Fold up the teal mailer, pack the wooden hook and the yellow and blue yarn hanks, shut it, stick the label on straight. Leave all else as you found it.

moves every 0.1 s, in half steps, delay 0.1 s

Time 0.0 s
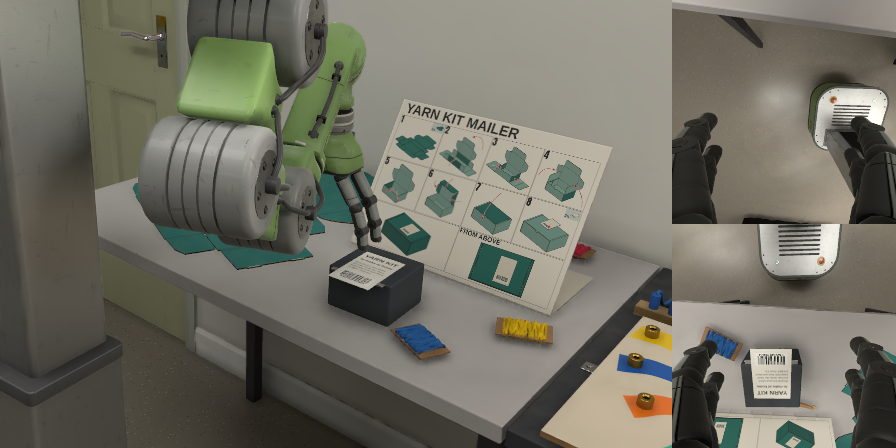C523 R500617518500600500416500555126t518426647i518574647m482574647r482426647e483582448 L373635564500600500584500445126t518574647i518426647m482426647r482574647e399596495

R500500498 L500498498
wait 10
L500500498
hold
hold
hold
hold
hold
hold
R500498498
R500492498 L500492498
R500480498e500480500 L500478498e500480500
R500464498e500466500 L500464498e500466500
R500456498e500460500 L500458498e500460500
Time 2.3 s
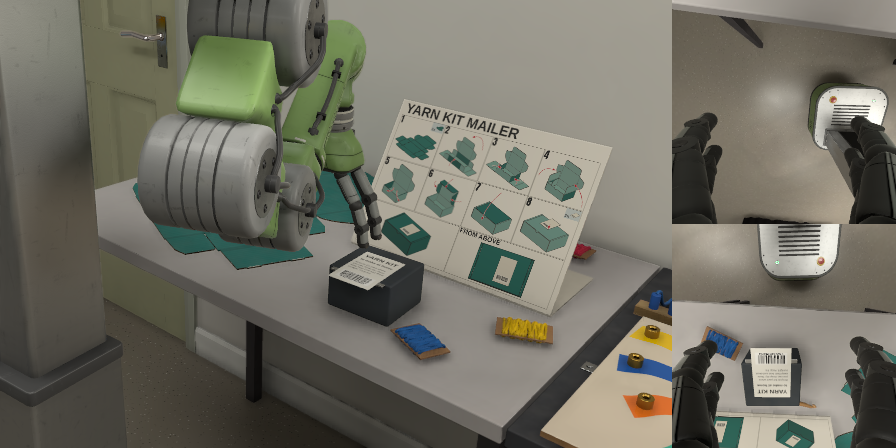C523 R500615518500600500416500555126t518426647i518574647m482574647r482426647e483580448 L373633564500600500584500445126t518574647i518426647m482426647r482574647e399594496

R500464498e500464500 L500464498e500464500
R500478498e500478500 L500478498e500476500
Re500490498
hold
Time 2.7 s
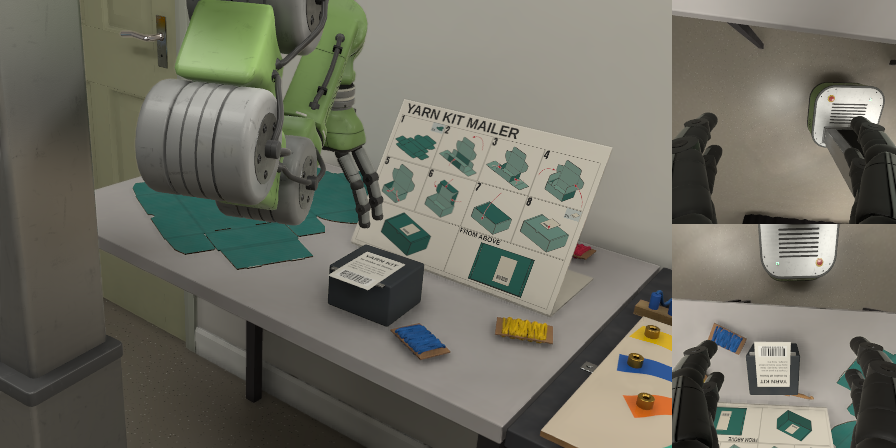C523 R500608518500600500416500555126t518426647i518574647m482574647r482426647e483573448 L373626564500600500584500445126t518574647i518426647m482426647r482574647e399587496

hold
hold
B500502499
B500507497
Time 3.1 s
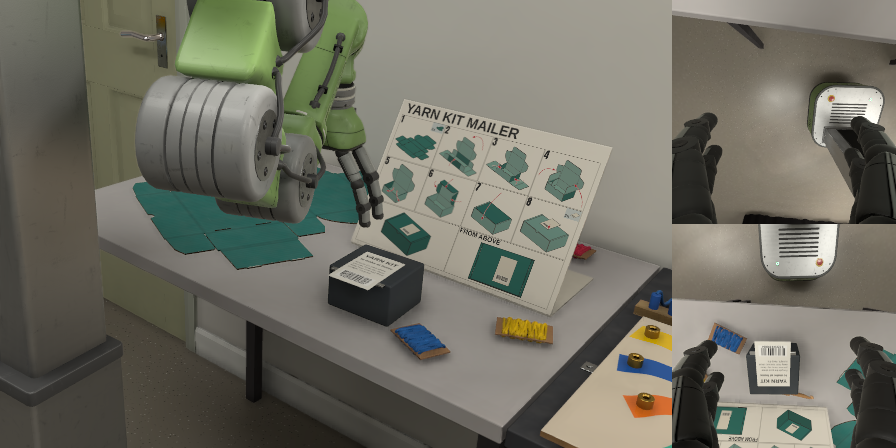C523 R500608518500600500416500554126t518426647i518574647m482574647r482426647e483573448 L373626564500600500584500445126t518574647i518426647m482426647r482574647e399587495

B500514494
B501521491
B501528489
B501535486
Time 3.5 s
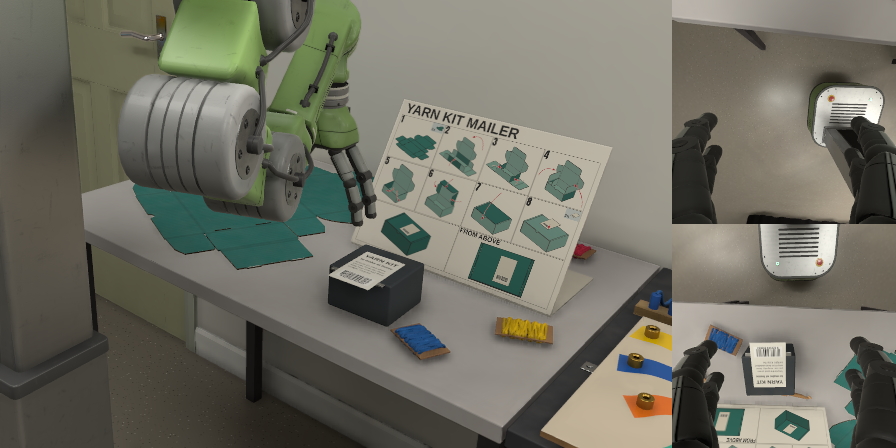C523 R497608520500600501417500556126t518426647i518574647m482574647r482426647e479573450 L370625568500600500583500444126t518574647i518426647m482426647r482574647e395587499

B501541483
B502546480
B502550479
B502554477
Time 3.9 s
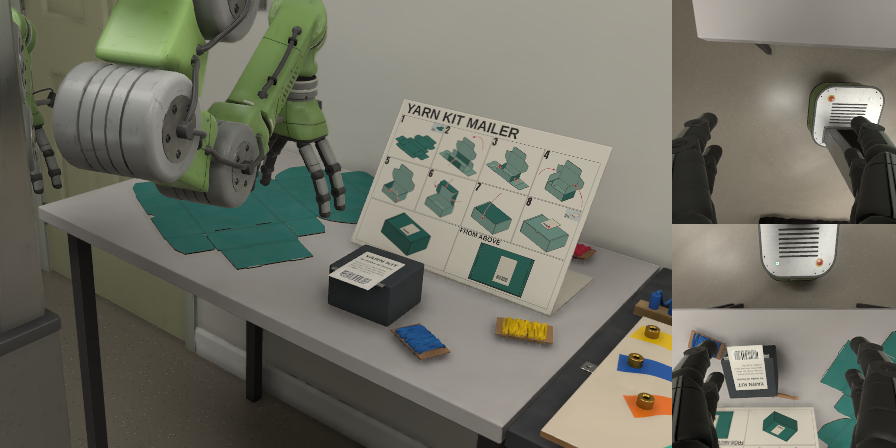C523 R485607527500600500420500560126t518426647i518574647m482574647r482426647e465573457 L361626582500600500579500439126t518574647i518426647m482426647r482574647e384587510

B502559476
B503562474
B503564473
B503565473
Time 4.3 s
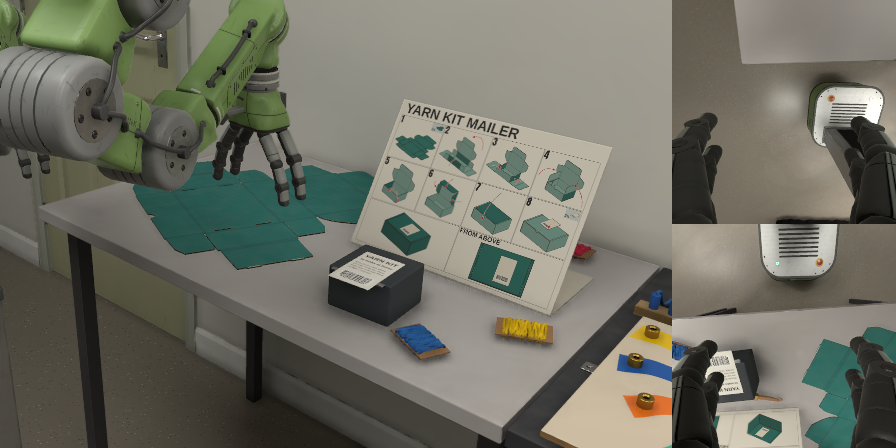C523 R470607537500600500425500566126t518426647i518574647m482574647r482426647e446573469 L350626601500600500575500434126t518574647i518426647m482426647r482574647e368587528

B502566473
B503566472
B503566472
B503563473
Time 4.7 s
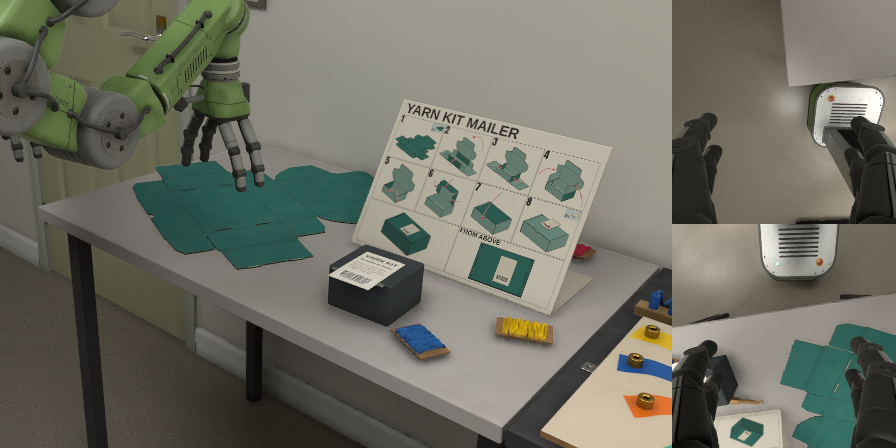C523 R454607551500600500431500572126t518426647i518574647m482574647r482426647e424573485 L340626624500600500569500428126t518574647i518426647m482426647r482574647e352587549

B502561474
B502558476
B502555478
B502550479
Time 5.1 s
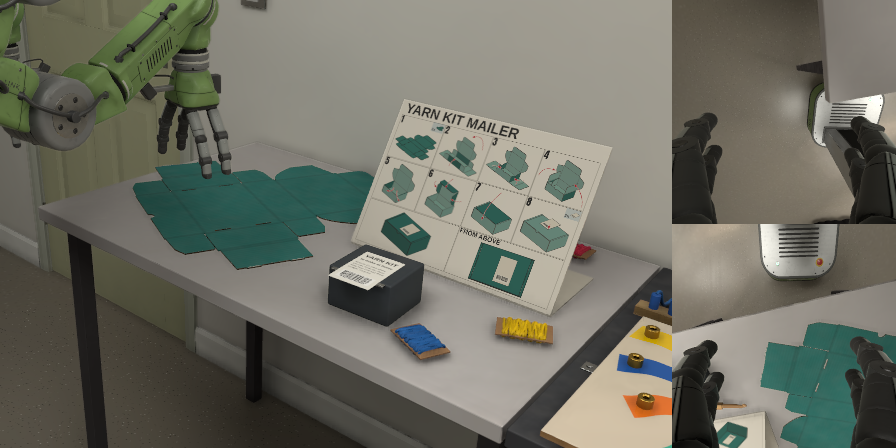C523 R441607564500600500436500577126t518426647i518574647m482574647r482426647e406573500 L332626645500600500564500423126t518574647i518426647m482426647r482574647e339587570

B502545481
B501539483
B501533486
B501527489
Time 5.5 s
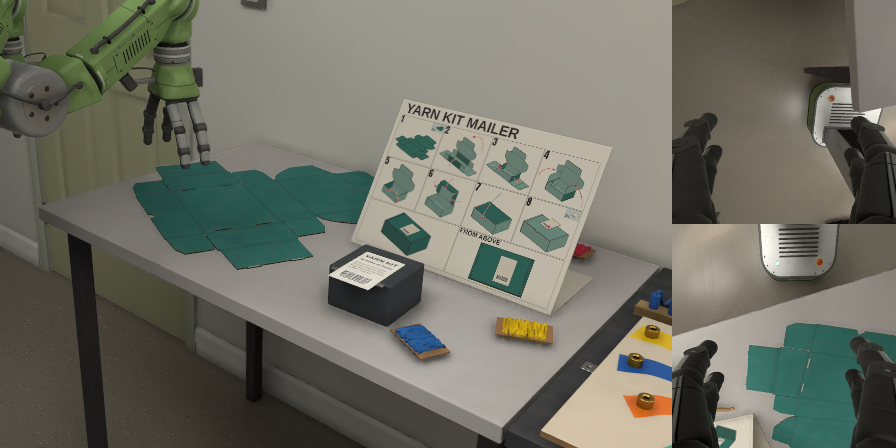C523 R433607573500600500440500580126t518426647i518574647m482574647r482426647e393573513 L328626660500600499560500420126t518574647i518426647m482426647r482574647e330587586

B501520492
B500513494
B500506497
hold
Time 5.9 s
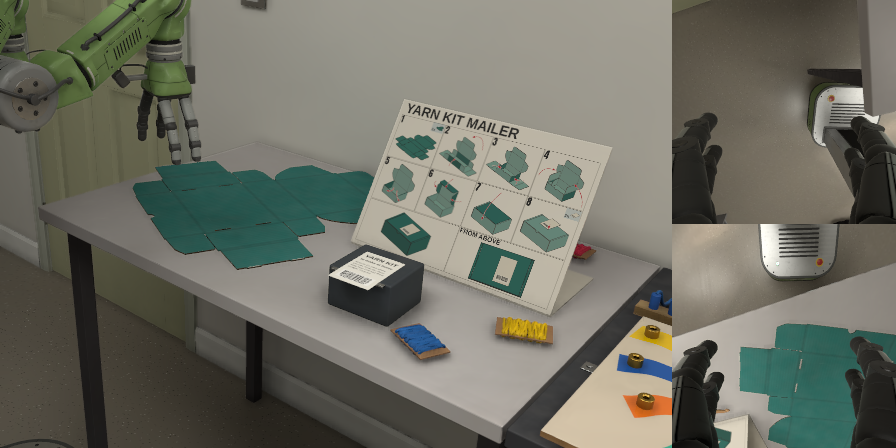C523 R428607578500600500442500582126t518426647i518574647m482574647r482426647e387573519 L327626668500600499557500418126t518574647i518426647m482426647r482574647e326587594

hold
hold
hold
hold
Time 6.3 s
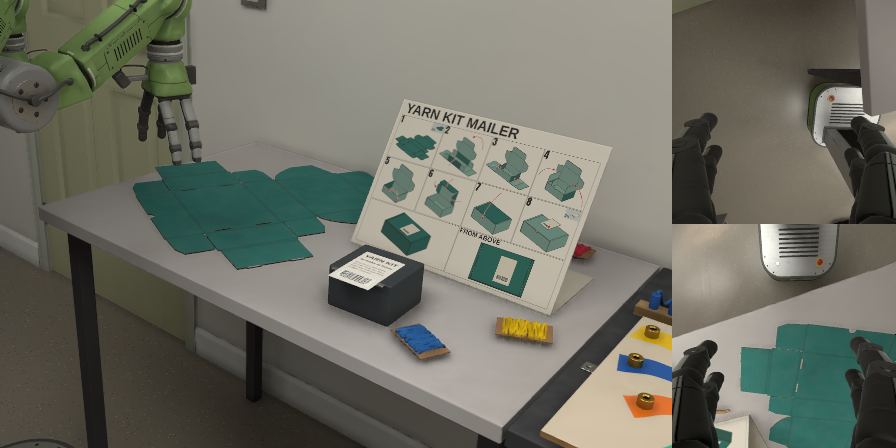C523 R429608577500600500442500582126t518426647i518574647m482574647r482426647e387573519 L327626667500600500558500418126t518574647i518426647m482426647r482574647e326587594

R502502502t500504500i500496500m500496500r500504500 L508502502500508500500t500495500i500505500m500505500r500495500
R510508504502502500500t500510500i500490500m500490500r500510500 L522504503502516500500t500490500i500510500m500510500r500490500
R522518509t500512500i500489500m500489500r500511500 L544506507504532498500t500488500i500512500m500512500r500488500
R534526515504504498500t500510500i500489500m500489500r500511500 L564510512506546498500t500490500i500511500m500511500r500489500
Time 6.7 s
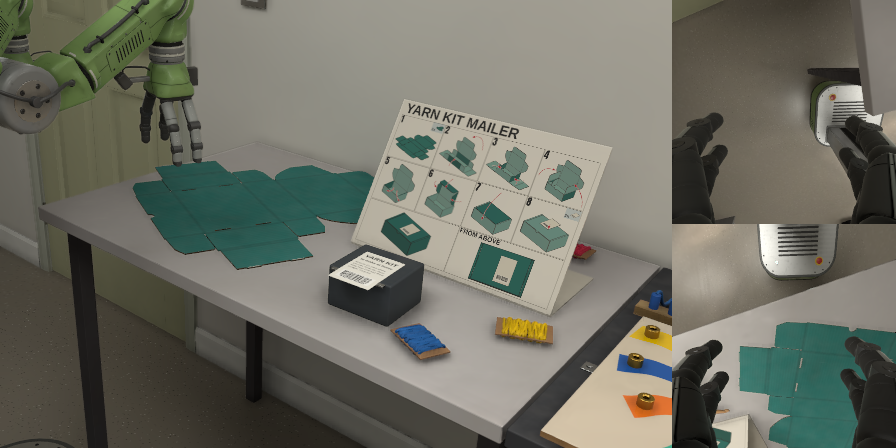C523 R430608579500600501443500582122t518431647i518569647m482569647r482431647e387574520 L329626668500600500553500415121t518569647i518432647m482432647r482568647e326587595

R545534521506504498500t500507500i500489500m500489500r500511500 L585514518506560498500t500493500i500511500m500511500r500489500
R551540525508504498500t500505500i500489500m500489500r500511500 L597516521506570496500t500495500i500511500m500511500r500489500
R553542527508506498500t500505500i500489500m500489500r500511500 L601518521508576496500t500495500i500511500m500511500r500489500
R553542527508506498500t500506499i500489499m500489499r500511499e527528523 L601518521508576496500t500494499i500511498m500511498r500489498
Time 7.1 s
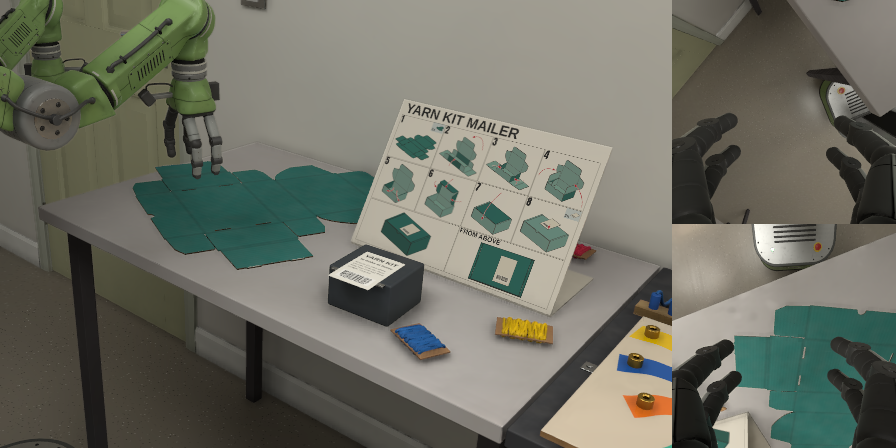C523 R440617584501600505445497584093t518443647i518553647m482553647r482447647e392581525 L348630672502600504507504400093t518556647i518448647m482448647r482552647e327590598

R553542527508506498500t500507500i500489495m500489495r500511495e514512512 L603516521508576494500t500493500i500511494m500511494r500489494e519502534
R553542527508506496500t500508499i500488489m500488489r500512489 L605516521508576494500t500492500i500512488m500512488r500488488
R553540527508506496500t500509498i500488485m500488485r500512485 L607518523510574496500t500491498i500512486m500512486r500488486
R555544527508506498500t500509494i500496493m500496493r500504493 L611522525512572498500t500491494i500504493m500504493r500496493
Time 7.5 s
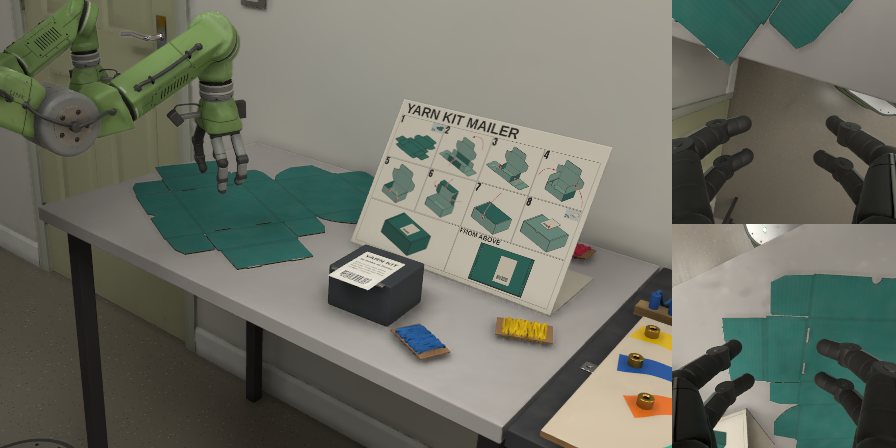C523 R450624589502600509448494585072t518451647i518539642m482539642r482461642e398584530 L368633677507600506460508409072t518549647i518461641m482461641r482539641e331591606

R555544527508506498500t500509491i500497494m500497494r500503494 L613522527514566498500t500491491i500503495m500503495r500497495
R555544527510506496500t500508490 L611522527516562498500t500491489
R553542525510506496500t500504494 L607524525516554498500t500496494
R553540525508508496500t500503496 L607524525518548500500t500498495
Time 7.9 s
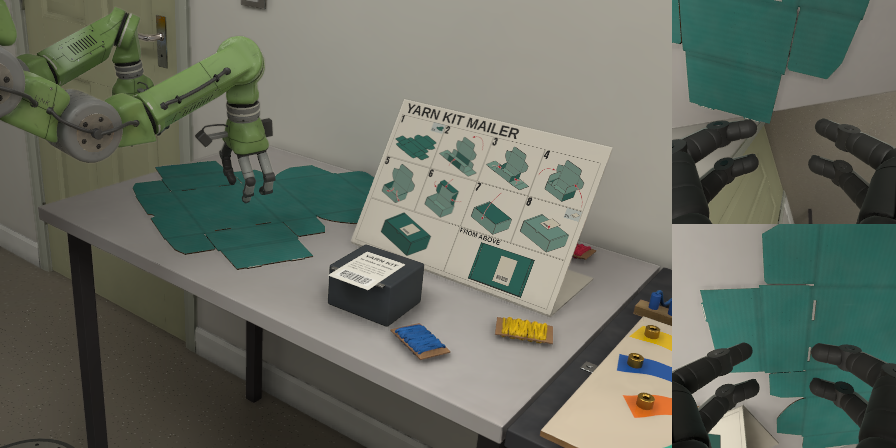C523 R463635596504599514453489587051t518465636i518532631m482532631r482468631e405588535 L394639683512599511419516444050t518535636i518468631m482468631r482532631e340591614

R555538525508510494500t500503496 L607524527518544500500t500498496
R555538527508512492500t500503498i500498499m500498499r500502499 L607526529520544499500t500497499i500502500m500502500r500498500
R555540527506514492500t500503501i500493498m500493498r500507498 L605526529520542499500t500497502i500506498m500506498r500494498
R557538526506514490500t500501499i500501500m500501500r500499500 L605526529520542499500t500499499i500499500m500499500r500501500
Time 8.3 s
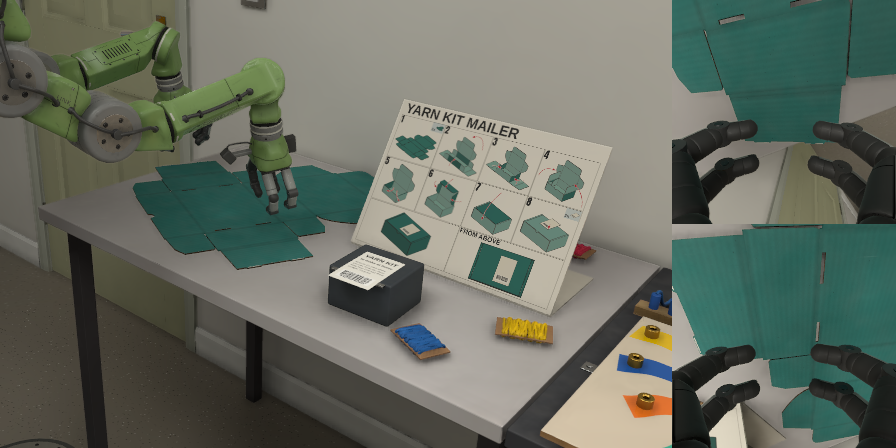C523 R475644602509598518459487590047t518468632i518531630m482531630r482469630e411589539 L417645689515597519405520475047t518532632i518470631m482470631r482530631e352590622

R557536526506516490500i500502501m500502501r500498501 L605526529520542499500i500498500m500498500r500502500
R555534527506518490500 L603526527520542499500
R547528523506516490500 L595522525518538500500
R536522517506512490500 L581518524516534500500
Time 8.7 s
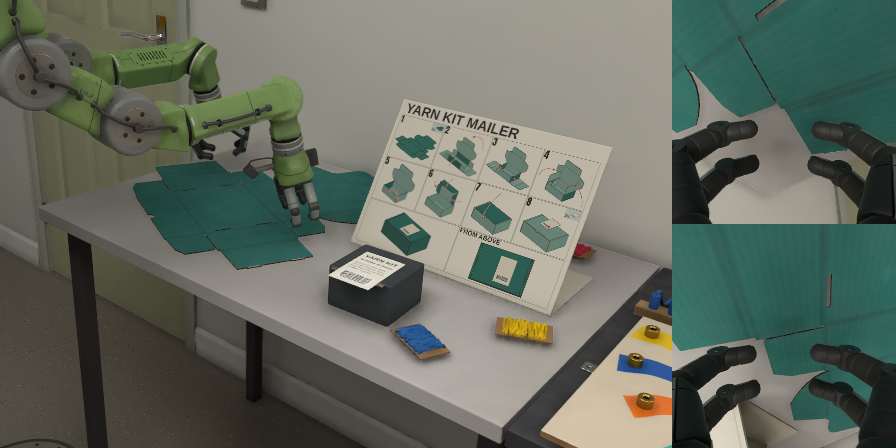C523 R488651608517597520469486594046t518469631i518531631m482531631r482469631e418588544 L440651695521594526402520508046t518531631i518469630m482469630r482531630e366584629

R524514509504510492500 L556512516512524500500
R514508506 L534508509508516500500
L512502504
L500498502502502498500
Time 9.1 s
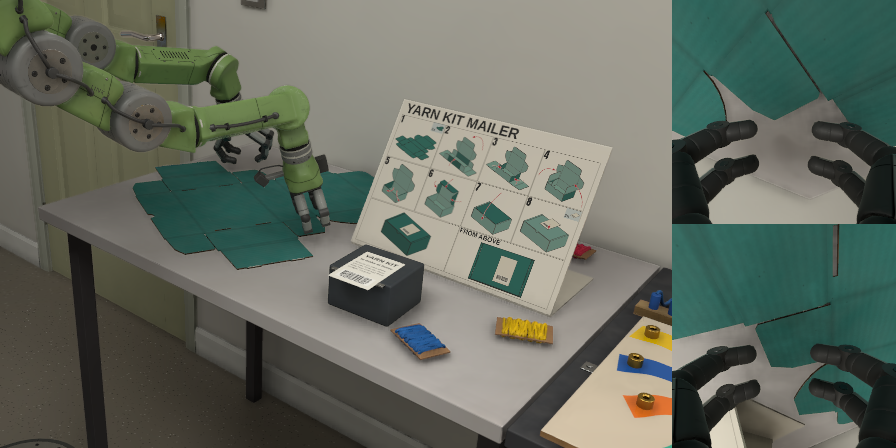C523 R493655611522595521474485595046t518469631i518531631m482531631r482469631e421587547 L452654699525593529405518525047t518532631i518469630m482469630r482531630e376576634

R498498498
hold
hold
hold
hold
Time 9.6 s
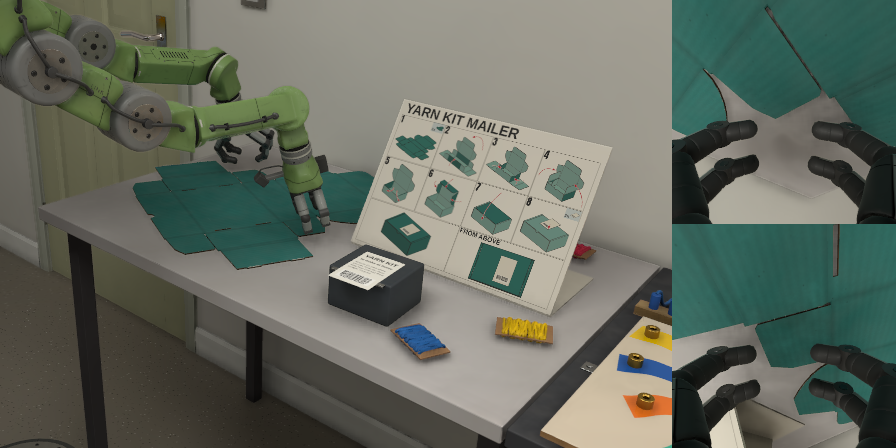C523 R493655611522595521473485595046t518469631i518531631m482531631r482469631e421587547 L452654699526592529405519525047t518532631i518469630m482469630r482531630e376576634

R498496496 L496496496
hold
hold
hold
hold
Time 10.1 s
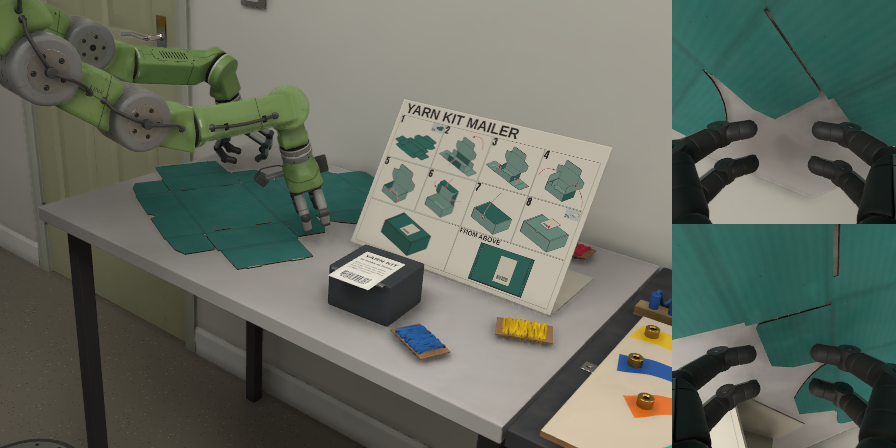C523 R493654611522595521473485595046t518469631i518531631m482531631r482469631e421587547 L451654699526592529405519525047t518532631i518469630m482469630r482531630e376576634

R498500498500494502500 L502496492502504502500t500504505i500493508m500494508r500507508
R494500498500486504500 L508492486502512504500t500508511i500488515m500488515r500512515
R492500498500478506500 L517486476504520506500t500516514i500485514m500485514r500515514
R490502498500474506500 L523482471504524506500t500519510i500484508m500483508r500516508
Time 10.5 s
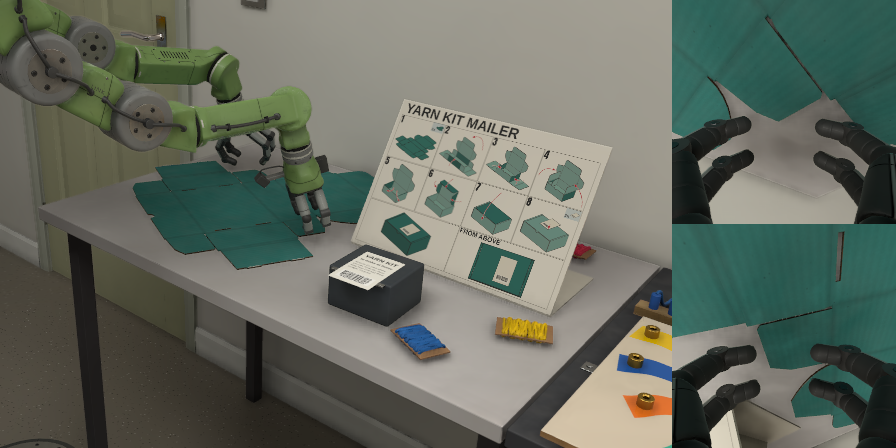C523 R492655611519596522467485593046t518469631i518531631m482531631r482469631e421586547 L453653697525592529406516530063t518538639i518459642m482459642r482541642e377576634

R492502498500478506500 L519486473504520504500t500516505i500486503m500485503r500514503
R494500498500482506500 L512490482504514504500
R496508498 L504504488502508502500t500505499i500495500r500505500
R496518498 L500514494
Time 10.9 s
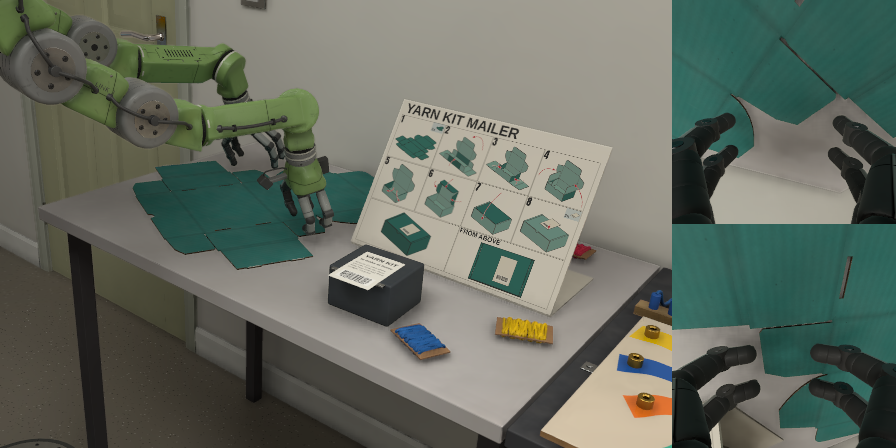C523 R491655611511596524454483587046t518469631i518531631m482531631r482469631e424585547 L457651693526592528410512543097t518557647i518443647m482443647r482557647e378576632

R496518500 L496518496t500501500
R494514500 L496512496
R490506498 L494506490
R486502496 L491504480
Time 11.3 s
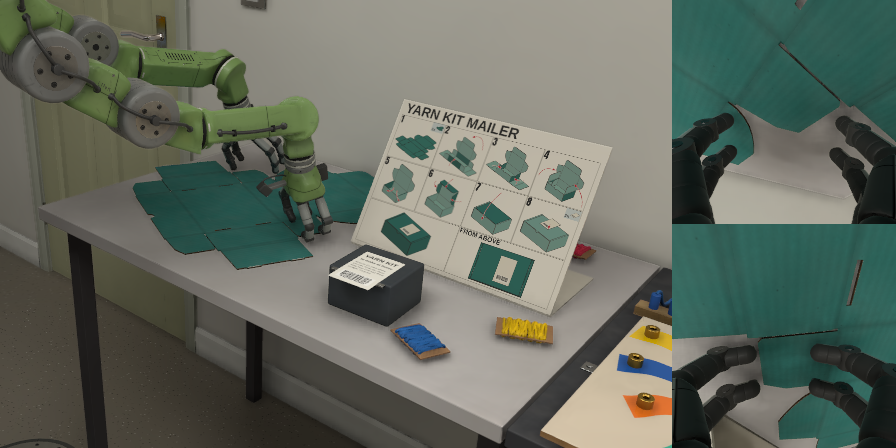C523 R490659611511596524454483587046t518469631i518531631m482531631r482469631e424585547 L457654692526592528411512543100t518559647i518442647m482442647r482558647e379575632

R488502490500496500500 L487504474498498500500
R494500486500494500500 L483504472498496500500
R499500480500494500500t500499500 L481504468500494500500t501499500
R501500476502494500500 L479504465500492498500
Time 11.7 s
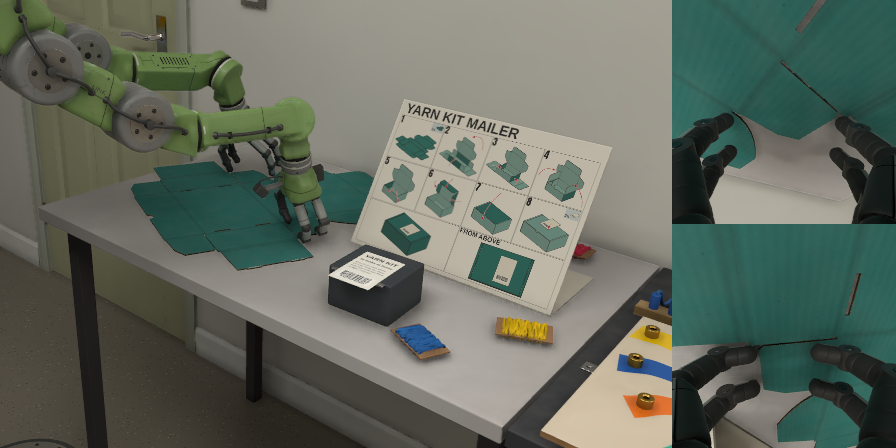C523 R488659609510596524452484586046t518469630i518531631m482531631r482469631e422587546 L454654688525593528410512542100t518558647i518442647m482442647r482558647e376579628

R501500474502492500500 L477504461498490498500
R501500474500492500500t500498501 L475504459498490500500
R501500474500490500500 L475504457500490500500
R501500474500490500500e502504494 L477504459500490498500e475516473
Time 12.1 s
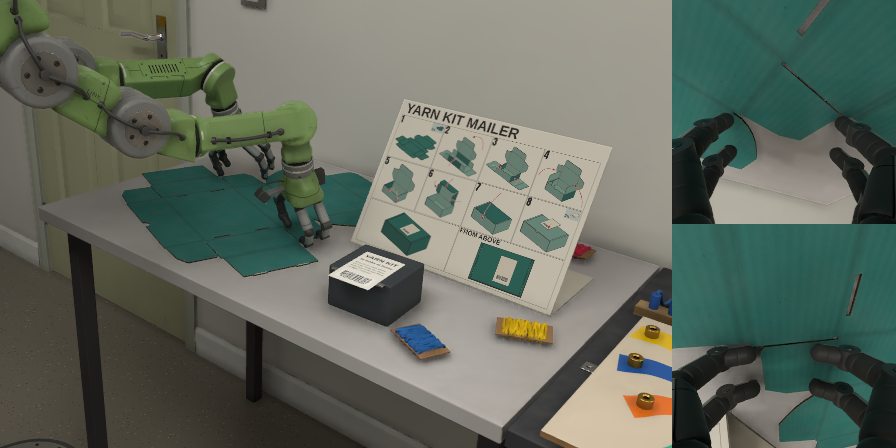C523 R489659604509596525447483583046t518469630i518531631m482531631r482469631e422588543 L450654680523592530408512536100t518558646i518442647m482442647r482558647e371585622

R501500476500492500500e502510488 L479504463498490498500
R501500478500494500500 L481504466498492500500
R500500484500496500500 L483504472498494500500
R500500490500496500500 L488502482
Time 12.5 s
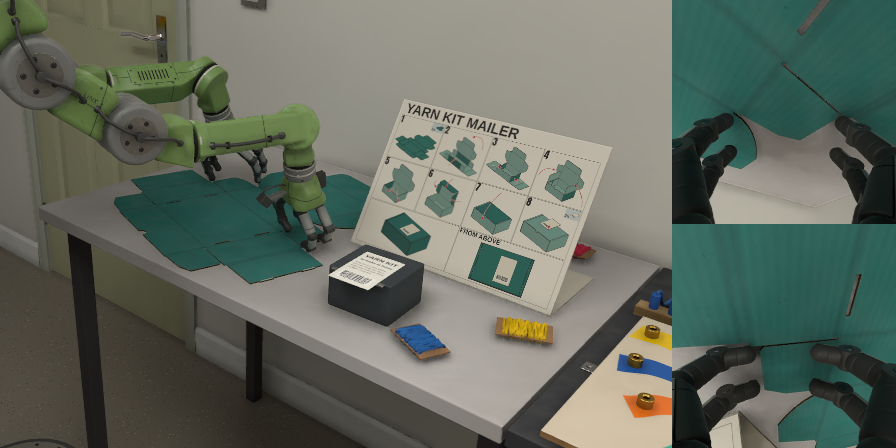C523 R490659599508596525442484580047t518469630i518531631m482531631r482469631e421590540 L447654673522592531406512531100t518558646i518442647m482442647r482558647e366588617

R504494496 L494498494
R506486500 L498490502500498498500t501500500
R504472502 L500474504
R500464502t500501500 L498464502
